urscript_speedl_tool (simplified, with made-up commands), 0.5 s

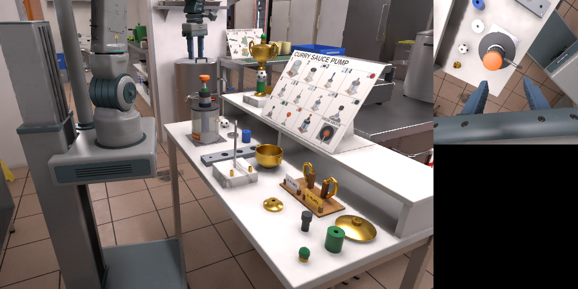R -84 156 1215, 0 100 0, -52 0 -86, 55. Base. Camera 527, 0 41 91, 100 0 0

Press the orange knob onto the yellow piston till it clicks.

speedl(in_tool([-0.014, 0.020, -0.034, 0.00, 0.00, 0.00]), a=5)
rq_move(127)
set_base([0.000, 0.000, 0.000])
